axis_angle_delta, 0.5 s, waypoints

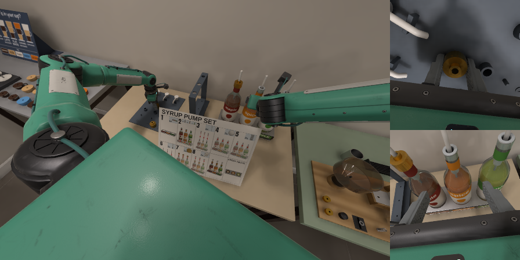R 616 71 289, 77 23 -60, 28 -96 -1, 90. L 517 642 21, 1 -1 -100, -80 -60 0, 36. Base. Head 35 54. Camera 115 45 691, 47 33 -82, 57 -82 0

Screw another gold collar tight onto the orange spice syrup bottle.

right position: 0.1 0.0 0.1
left position: 0.0 -0.1 3.4; rotation: -0.06 0.08 0.99 0.3; gripper: 0.0
base: 0.0 0.0 0.0
